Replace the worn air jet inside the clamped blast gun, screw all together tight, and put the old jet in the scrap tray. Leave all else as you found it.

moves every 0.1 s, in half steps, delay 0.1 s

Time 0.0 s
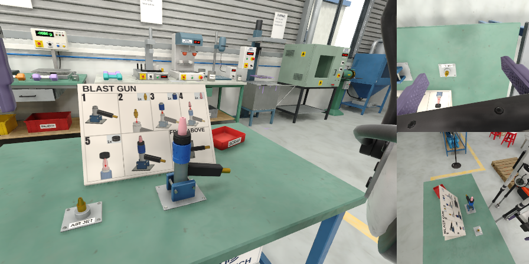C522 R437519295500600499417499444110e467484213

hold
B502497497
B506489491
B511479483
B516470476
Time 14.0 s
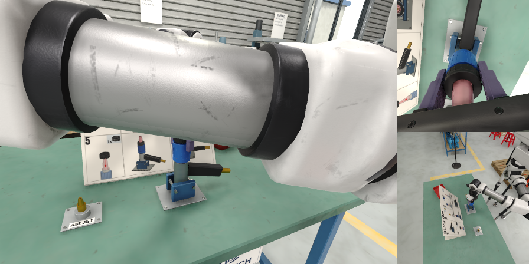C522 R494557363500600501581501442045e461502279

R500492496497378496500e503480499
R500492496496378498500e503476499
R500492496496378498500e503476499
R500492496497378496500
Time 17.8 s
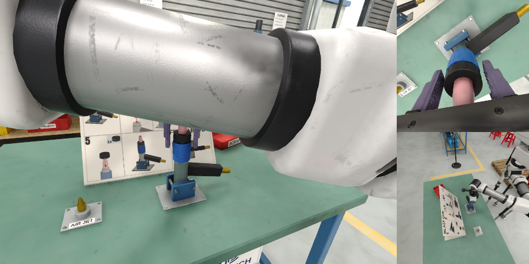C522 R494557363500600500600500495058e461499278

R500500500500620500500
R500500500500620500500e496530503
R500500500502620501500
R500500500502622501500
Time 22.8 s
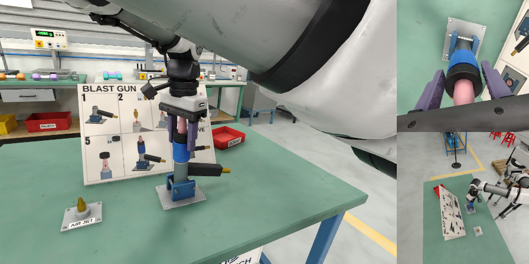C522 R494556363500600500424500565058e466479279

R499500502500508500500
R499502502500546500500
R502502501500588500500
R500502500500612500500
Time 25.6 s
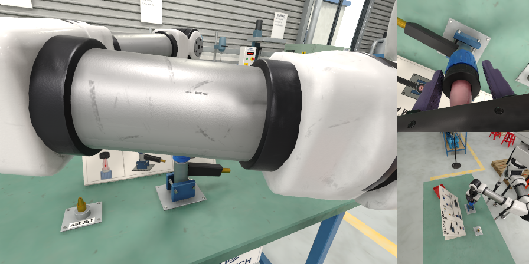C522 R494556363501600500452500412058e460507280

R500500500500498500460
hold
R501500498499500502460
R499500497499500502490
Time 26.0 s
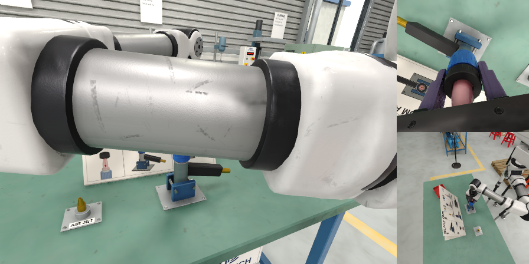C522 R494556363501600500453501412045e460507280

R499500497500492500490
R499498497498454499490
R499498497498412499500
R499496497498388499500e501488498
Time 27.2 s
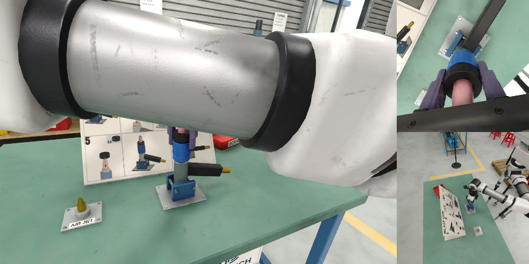C522 R494556363500600501597500475045e461499279

R500492496498380499500
R500492496497380496500
R500492496497380496500
R500492496499380497500e506474496
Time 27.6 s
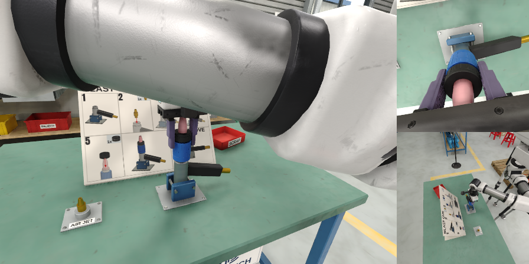C522 R494556363500600500584500554045e462494279

R500492496498380499500e506472496
R500492496498380499500e508470497
R500492496498380499500
R499492497498380499500
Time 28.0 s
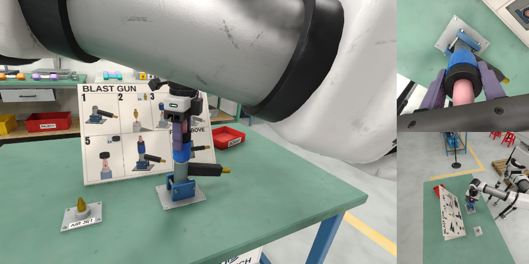C522 R494556363500600500519500598045e463489279

R499490497498380499500
R499492497498380499500
R501492498498388499500
R501498498500426500500
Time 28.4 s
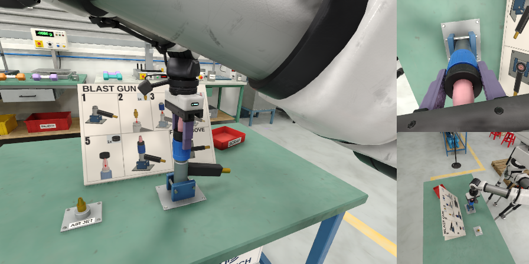C522 R494555363500600500441500580045e465481279

hold
R500498500500494500500
hold
hold
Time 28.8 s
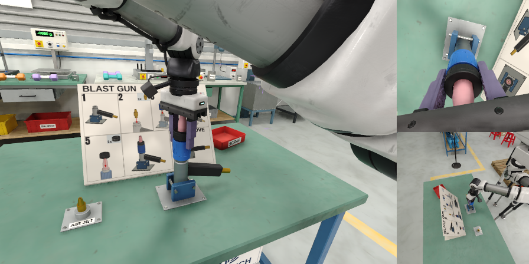C522 R494555363500600500424500565045e467478279

R498472499500508500500e501498494
R499446497500518500500e495512487
R494420484500526500500e495518469
R487416463500530500500e502510450
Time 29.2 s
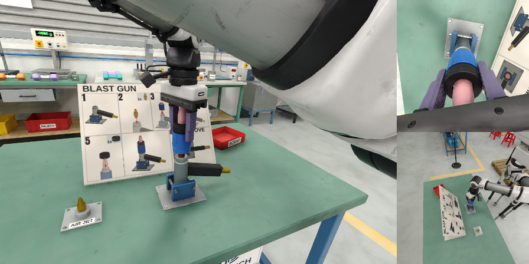C522 R494548363500600500429500571045e467478278

R475436433500532500500e510506418
R467470407500534500500e516518397
R462504393500536500500e520538383
R461526395500534500500
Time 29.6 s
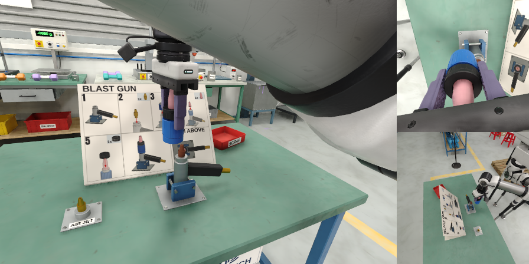C522 R489538348500600500447500585045e468481263

R470560415500524500500
R480590440497512501500
R490612469497504501500
R496618489e491558491
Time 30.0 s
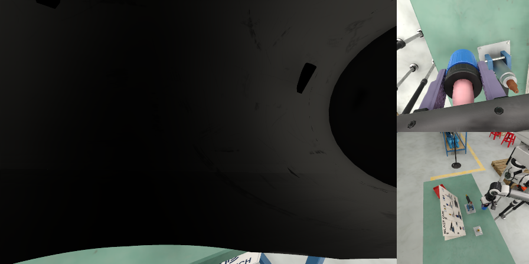C522 R483552333500600500460500592045e472491244

R501618498
R502614501
R502596501
R502574501
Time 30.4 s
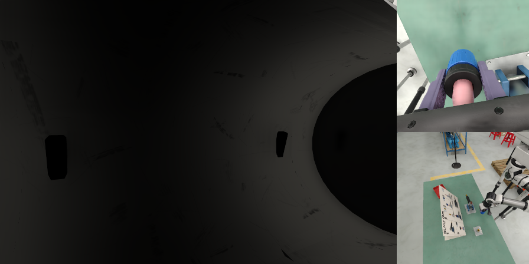C522 R483575332501600500460501592045e470503244

R501550498
R501534498500500500521
R500516500
hold
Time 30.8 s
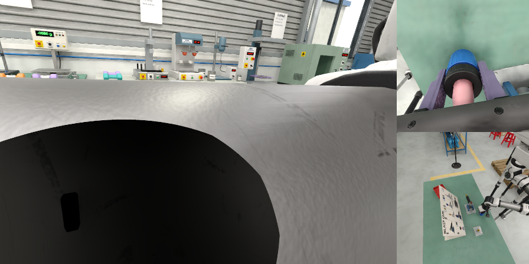C522 R483585332500600500460500592045e469509245

hold
hold
hold
hold
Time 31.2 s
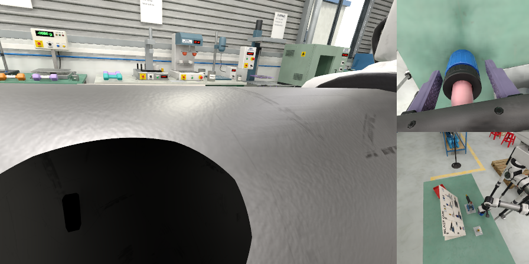C522 R483585332501600500460500592066e469509245

hold
R500480500
R500454500
R500424500
R500404500e509456491
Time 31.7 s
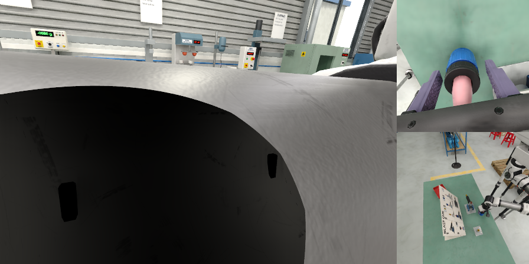C522 R483581332500600500460500592066e469507245

R499394502e509454491
R501392507
R507398523
R514410544500500500474
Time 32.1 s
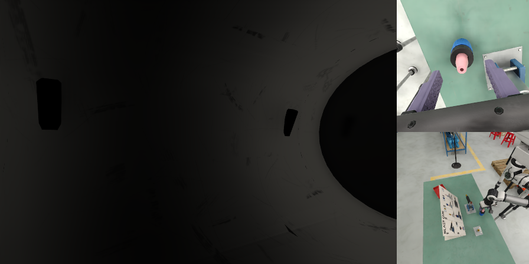C522 R483561333500600500460500592066e471497244

R524436571
R532462591
R538486602
R537500599
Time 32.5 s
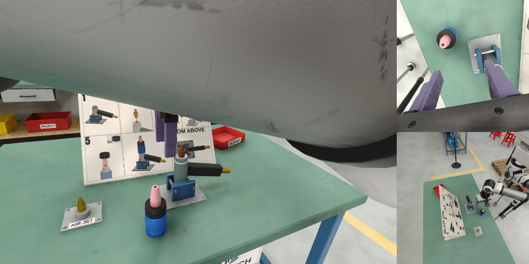C522 R487548345500600499460501592056e467489257

R530524581
R522544557
R510562529
R504564511
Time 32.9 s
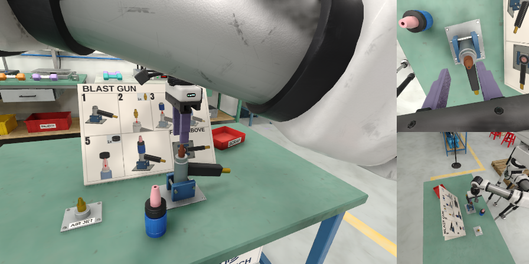C522 R493551361500600499460501592040e463488277

R500554500
R501536498e495528502
R500518500e496518498
R500508500
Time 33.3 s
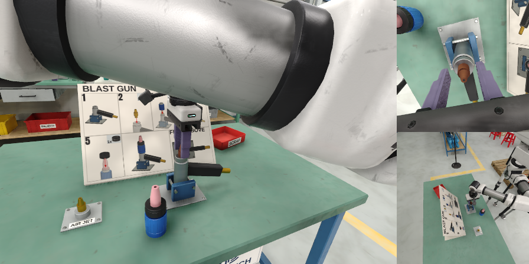C522 R494562363500600500460500592040e462493279

hold
R500500500500500500460
hold
hold
hold
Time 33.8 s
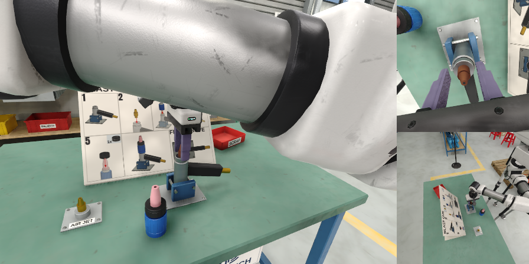C522 R494563363500600500460500592040e462494279

hold
R501500498
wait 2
R501476498500504500500
R504452502500510500500
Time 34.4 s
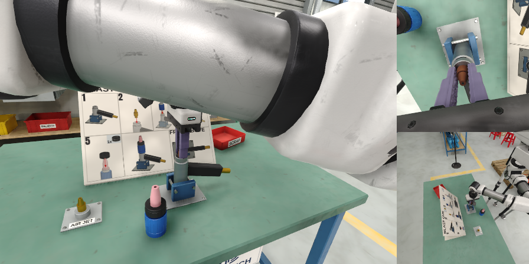C522 R494563363500600500460500592016e462494279

R517440515500514500500
R536448532500516500500
R557470556498518499500
R575494571498520499500
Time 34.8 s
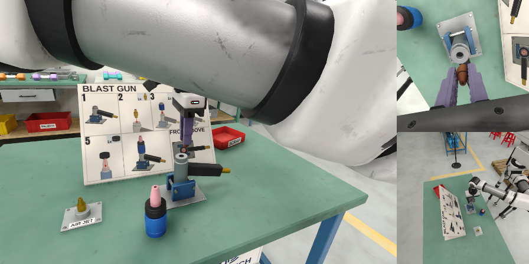C522 R497553366500600500468500595016e463489283

R584508580500522500500
R586510581503522499500
R583510582503520499500
R582512583500520500500e532518615
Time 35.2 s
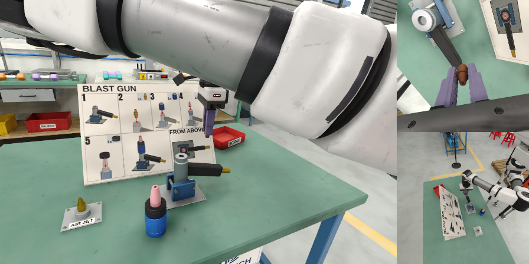C522 R513553381500600499482501598016e465488304

R579512584500522500500e540518612
R576514587500522500500
R572512590502522501500
R570514591502522501500
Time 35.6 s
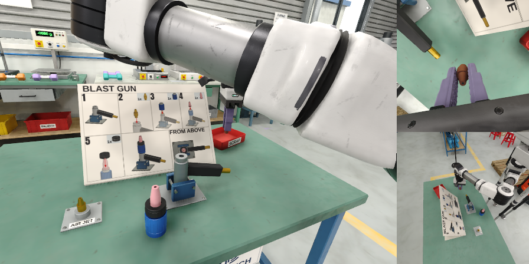C522 R528555398500600499496501600016e473491327

R566516594503522499500
R561518595503520499500
R548522600502520501500
R532528604502522501500
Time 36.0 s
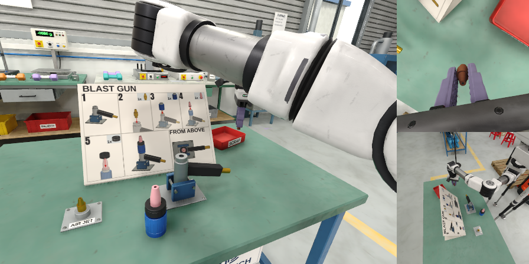C522 R542558416500600499511501599016e486495346

R511538607502522501500
R494542606502520501500
R478546602502520501500
R470546596502520501500
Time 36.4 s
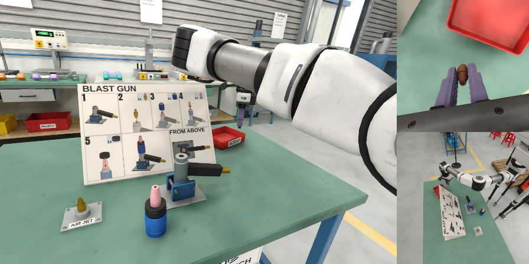C522 R546565437500600499526501597016e501501360

R470538577502516501500
R477526553502512501500
R486512529
hold
